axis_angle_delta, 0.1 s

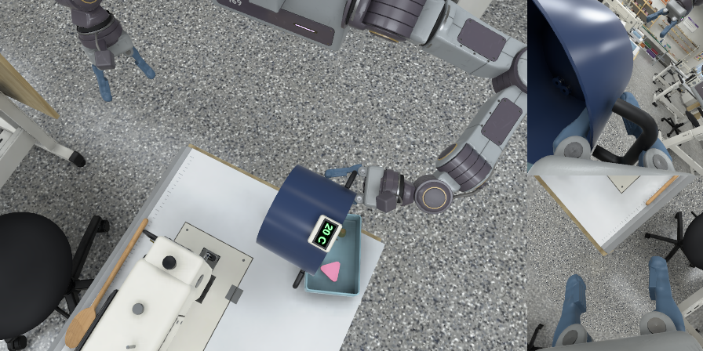R 354 -161 271, 23 32 -92, 88 -48 5, 72. L 335 244 187, 26 -96 -14, -88 -29 37, 7. Camera 625 250 918, -31 -16 -94, -44 90 -1

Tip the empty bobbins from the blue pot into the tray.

right position: 0.0 0.0 0.0
left position: 0.1 1.3 0.0; rotation: -0.99 -0.13 0.00 6.3; gripper: 0.6
